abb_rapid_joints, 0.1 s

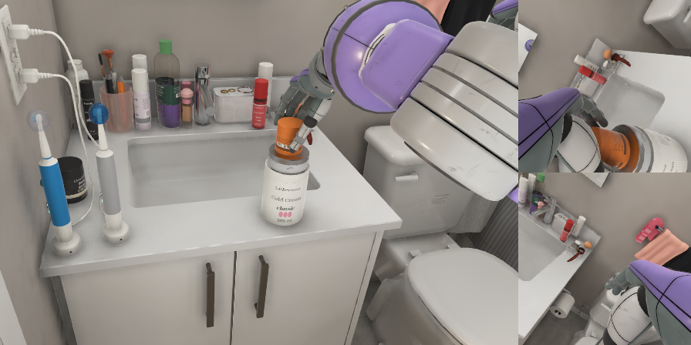R joints 156 3 -81 77 -96 97 -107, 514 99 1174, 0 0 -100, 100 0 0, 96, tips 15 -12 123, 21 106 124, 4 106 125, -13 107 122. L joints 6 123 24 94 95 -46 5, 584 417 1033, 9 33 -94, -97 26 0, 61, tips 15 -8 124, 21 -84 126, 4 -84 126, -13 -82 122. Torso joints 336. Camera -21 675 1347, 81 -27 -52, -27 -96 7
T_ROB_R: MoveAbsJ [155.8,3.1,-81.3,76.8,-95.7,97.4,-106.9], vmax, fine, tool0;
T_ROB_R: g_MoveTo 96.0;
T_ROB_R: Set_thumb [14.9,-12.0,123.1];
T_ROB_R: Set_index [21.1,105.6,124.2];
T_ROB_R: Set_middle [3.9,106.3,125.3];
T_ROB_R: Set_ring [-12.6,106.7,121.6];
T_ROB_L: MoveAbsJ [5.7,122.8,24.2,93.7,95.2,-46.2,5.4], vmax, fine, tool0;
T_ROB_L: g_MoveTo 61.4;
T_ROB_L: Set_thumb [14.6,-7.9,124.5];
T_ROB_L: Set_index [20.9,-84.3,125.6];
T_ROB_L: Set_middle [4.1,-84.2,125.6];
T_ROB_L: Set_ring [-12.7,-82.0,121.6];
Set_torso [335.7];

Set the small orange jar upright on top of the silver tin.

T_ROB_L: g_MoveTo 65.5;
T_ROB_L: Set_thumb [14.7,-6.7,124.4];
T_ROB_L: Set_index [20.9,-86.8,125.5];
T_ROB_L: Set_middle [4.1,-86.9,125.5];
T_ROB_L: Set_ring [-12.6,-86.9,121.6];
